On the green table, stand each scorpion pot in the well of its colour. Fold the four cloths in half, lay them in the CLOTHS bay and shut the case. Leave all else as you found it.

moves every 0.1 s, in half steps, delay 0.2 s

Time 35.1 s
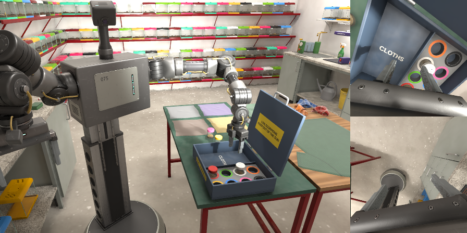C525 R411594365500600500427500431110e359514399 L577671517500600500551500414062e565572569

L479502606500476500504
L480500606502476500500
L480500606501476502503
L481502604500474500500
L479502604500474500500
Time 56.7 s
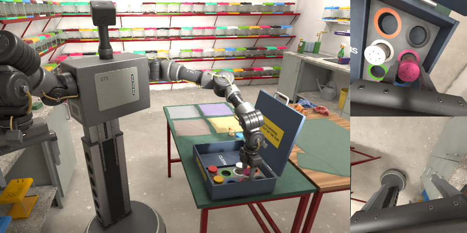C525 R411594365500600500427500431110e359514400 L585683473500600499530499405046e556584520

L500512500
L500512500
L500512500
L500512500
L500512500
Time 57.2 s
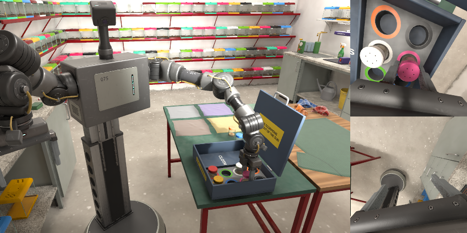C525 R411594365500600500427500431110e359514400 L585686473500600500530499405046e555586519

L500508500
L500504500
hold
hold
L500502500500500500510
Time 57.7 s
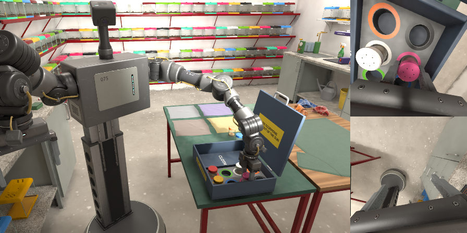C525 R411594365500600500427500431110e359513400 L585688473501600500530500405046e555587518

L500502500500500500508
hold
hold
hold
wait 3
L500488500
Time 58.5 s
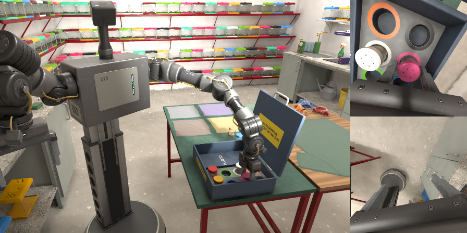C525 R411594365500600500427500431110e359514400 L585689473501600500530500405054e555588518

L500474500
L500452500
L499438504
L499424514500498500500
L497424530500494500503
L491444562500488502500
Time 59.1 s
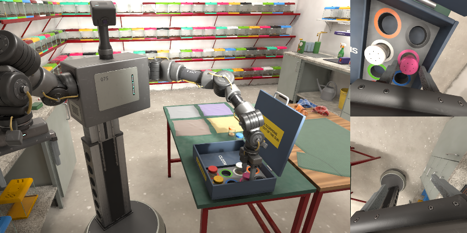C525 R411594365500600500427500431110e359514400 L585679473501600500530499405054e558579522

L488470592500482502500
L485490612501478502500
L485498614502478500500
L485500612500478500500
L486498610500478502504
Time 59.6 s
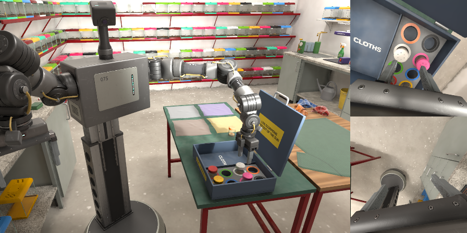C525 R411594365500600500427500431110e359514400 L582669492501600500542499409057e565572547

L485498612500478502500
L485500614501478502500
L485500614502478500500
L485500614500478500503
L483500611500476500500
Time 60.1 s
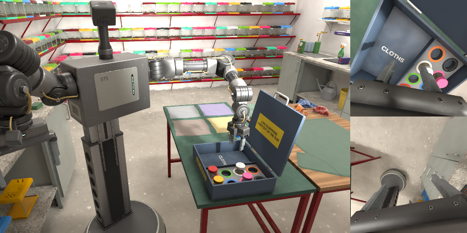C525 R411594365500600500427500431110e359514400 L578668520500600500559500419061e564572576

L483498611500476502500
L485498614501478502500
L489498615502478500504
L502500612500478500500
L517502609500478500500
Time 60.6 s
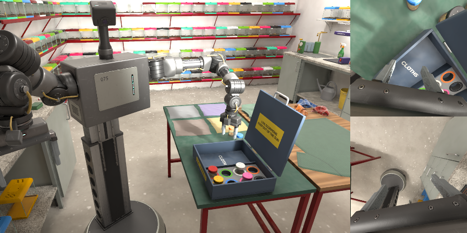C525 R411594365500600500427500431110e359514400 L575668548500600500573500432068e555574603

L543506595500482500500
L570510577502486500503
L592512553502490500500
L601516535502494500500
L587532521
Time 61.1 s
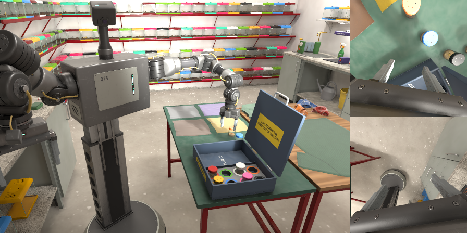C525 R411594365500600500427500431110e359514400 L584669572500600500583500445071e549576613

L567548514500498498500
L537558509e524510459
L516560504
L504558499
L500558498
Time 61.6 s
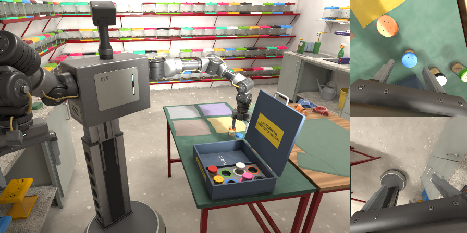C525 R411594365500600500427500431110e359514400 L601680577499600500585501447071e556578602

L500548498
L499534498
L498518500
hold
hold
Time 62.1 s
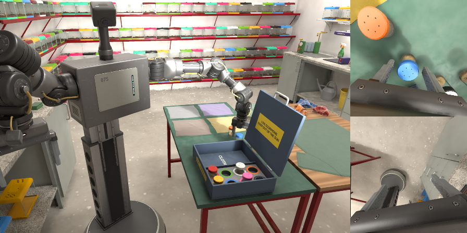C525 R411594365500600500427500431110e359514400 L601691577500600500585500447071e557583598

hold
hold
L500500500500500500460
L500500500500500500460
L500498500500500500460
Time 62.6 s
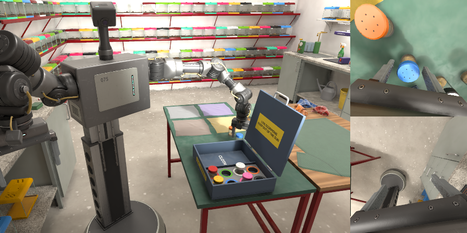C525 R411594365500600500427500431110e359514400 L601692577500600500585500447066e557583598

L500498500500500500460
L500500500500500500490
L500500500500500500490
L500500500500500500490
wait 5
L500490500
L500480500
L500464500
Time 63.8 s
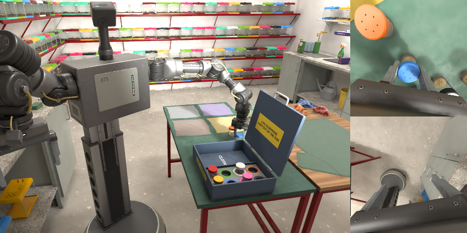C525 R411594365500600500427500431110e359514400 L601692577500600500585500447046e557582598

L498454500
L500442500
L500436500
L500432500
L498434500
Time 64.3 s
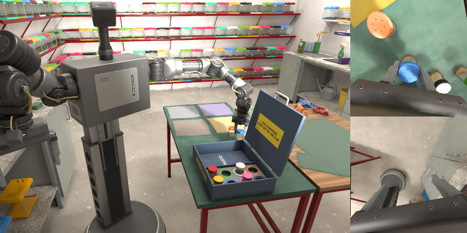C525 R411594365500600500427500431110e359514400 L601681577500600500585500447046e555578603

L486436499
L471440493500502502500
L446458487500504500500
L425478480500508500500
L414494473500510500500
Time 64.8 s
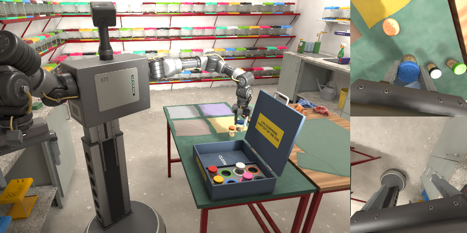C525 R411594365500600500427500431110e359514400 L598665576500600500584500446046e551575611

L414498465500510502500
L422500450500512502500
L434500435500514502500
L453502421500516502500
Re498500500 L468502410500518502500e540480436
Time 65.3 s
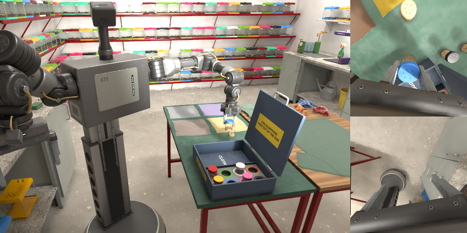C525 R411594365500600500427500431110e359514400 L577663567501600500579499439046e548576615

L482500405500518502500
L491498403500518500500
L492500404500518500500
L494500404500518500500
L494498404500518500500
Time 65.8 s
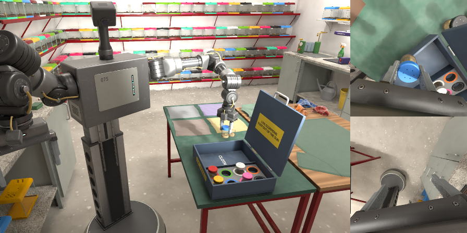C525 R411594365500600500427500431110e359514400 L571664544500600500569500427046e558571596

L494498406498518500500
L494500404498518500500
L494500404500518500500
L494500406500518500500
L494498404500518500500
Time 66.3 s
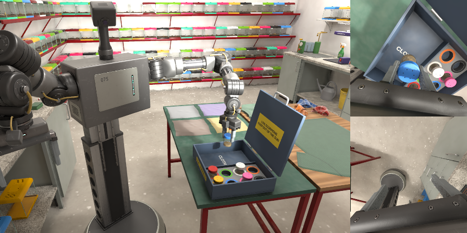C525 R411594365500600500427500431110e359514400 L570664520500600500557500418046e565570573

L494498404498518500500e502492408
L494498404498518500500e496494404
L494500406500518500500e493494408
L494500406500518500500
L494498404500518500500
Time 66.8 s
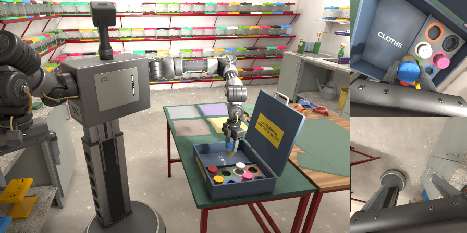C525 R411594365500600500427500431110e359514400 L569664497500600500543500410046e565569549

L496500406498518500500
L496510415498516500500
L495526429500514500500
L496542456
L499550479499504498500
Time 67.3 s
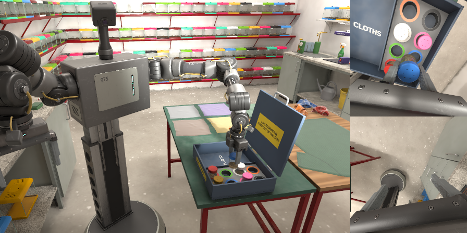C525 R411594365500600500427500431110e359514400 L567665474499600500529500404046e560571527

L501552494
L500548500
L500538502500500500500
L500526502
L500512500
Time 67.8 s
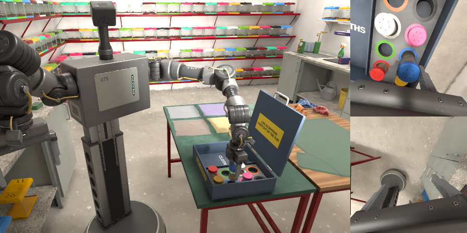C525 R411594365500600500427500431110e359514400 L567677469500600500526500404046e558578522

L500504498
hold
hold
hold
L500502502
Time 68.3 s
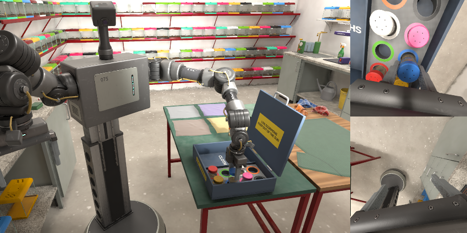C525 R411594365500600500427500431110e359514400 L567680469500600500526500404046e557580522

L500506502
L498510501
L498512501
L500512502
L500512502
L500510502
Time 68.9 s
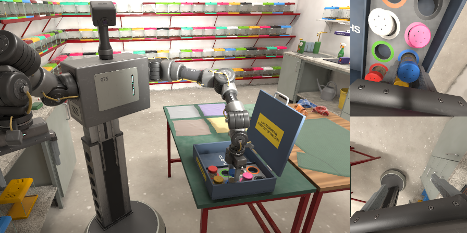C525 R411594365500600500427500431110e359514400 L567682470500600500526500404046e557581522

L500512500
L500512500
L500512500
L500512500
L500512500
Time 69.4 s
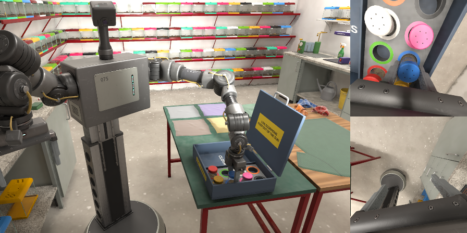C525 R411594365500600500427500431110e359514400 L567685470500600500526500404046e557583521

L500512502
L501510502
L500512500
L500512500
hold
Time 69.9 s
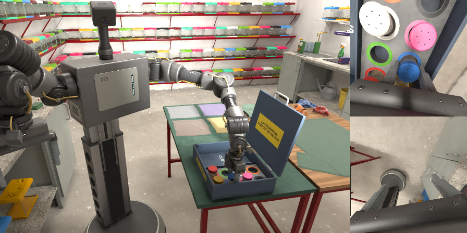C525 R411594365500600500427500431110e359514400 L567688470500600500526500404046e556585520

hold
L500500500
hold
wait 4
L500500500500500500510
L500500500500500502508
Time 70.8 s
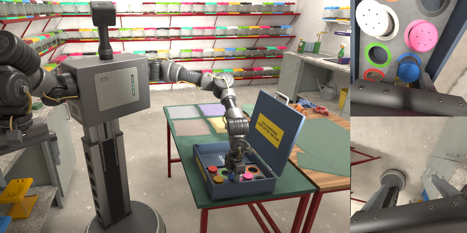C525 R411594365500600500427500431110e359514400 L567689470500600500526500404046e556586520

hold
L500500500500500500500
hold
hold
hold
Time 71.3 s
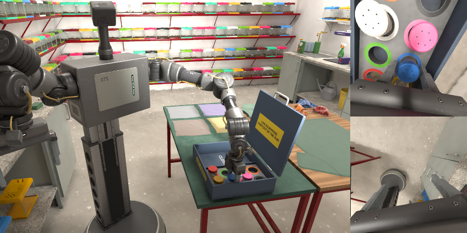C525 R411594365500600500427500431110e359514400 L567689470500600500526500404054e556586520

hold
L500488502
L500476502
L500456500
L501440502
L502426511
L500426525500496500500
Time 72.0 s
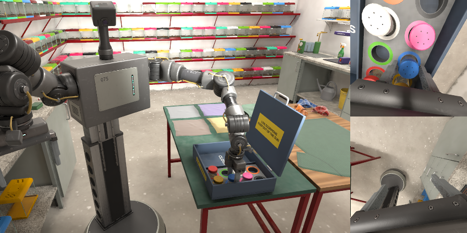C525 R411594365500600500427500431110e359514400 L567683470500600500526500403054e558581522

L503444554502490499500
L506468584502484499503
L508488603503480497500
L509496609503480497505
L506498611503480497500
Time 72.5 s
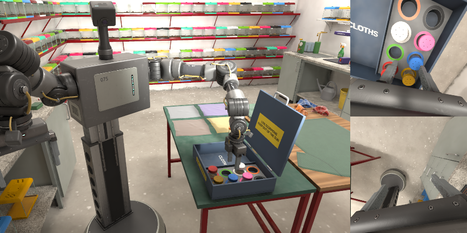C525 R411594365500600500427500431110e359514400 L568669482501600501534500406055e563572538

L506500612503478497500
L506498611503478497500
L508500613503478497503
L509500609503480497500
L506500611502480499500
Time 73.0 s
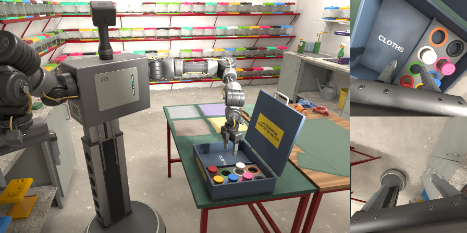C525 R411594365500600500427500431110e359514400 L570669510505600503550500414062e566572564

L506498611502480499500
L506498611505480497503
L507500609505480497500
L509500609503478497500
L510500611503478497500
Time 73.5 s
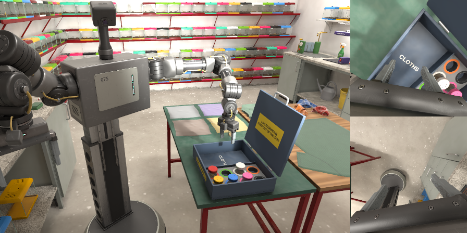C525 R411594365500600500427500431110e359514400 L571669538506600507565501424065e561573589

L512500612503478495503
L519500609505480495500
L526502607505478495500
L535504603507478496500
L542504601507478496500
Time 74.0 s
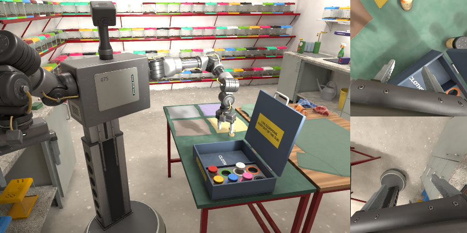C525 R411594365500600500427500431110e359514400 L575669565508599511578500437068e551576611

L552506601507478496500
L557506598508478494503
L560508593510478494500
L557514588510478494500
L548530567507482496500
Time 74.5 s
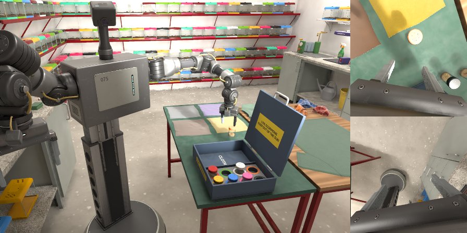C525 R411594365500600500427500431110e359514400 L587670590509598518589500453068e545577619

L533548549505488497500
L521558526505494497500
L508558508
L502556499500500498500
L499554498
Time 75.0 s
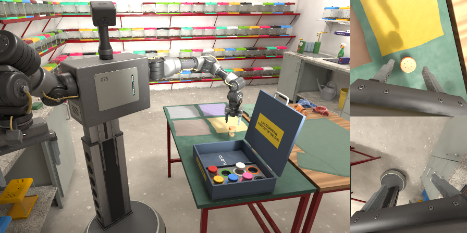C525 R411594365500600500427500431110e359514400 L596680604509597524593500464071e548579614

L498546500
L500532500
L500516498
hold
hold
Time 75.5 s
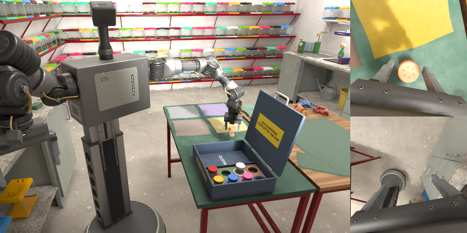C525 R411594365500600500427500431110e359514400 L596691604509597524593500464071e551582610

hold
hold
L500500500500500500460
L500500500500500500460
L500500500500500500460
L500500500500500500460
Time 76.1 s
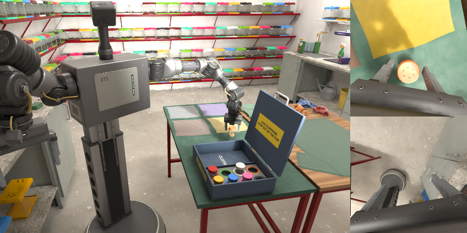C525 R411594365500600500427500431110e359514400 L596692604509597524593500464060e551582610

L500500500500500500490
L500500500500500500490
L500500500500500500490
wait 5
L500490500
L500480500
L500464502
L500452500
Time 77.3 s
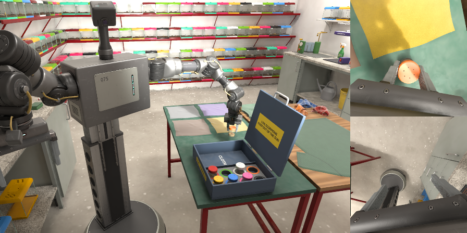C525 R411594365500600500427500431110e359514400 L596691604509597524593500464045e551581611

L500440500
L500434500
L500430500
L499432498
L491434486500504500500
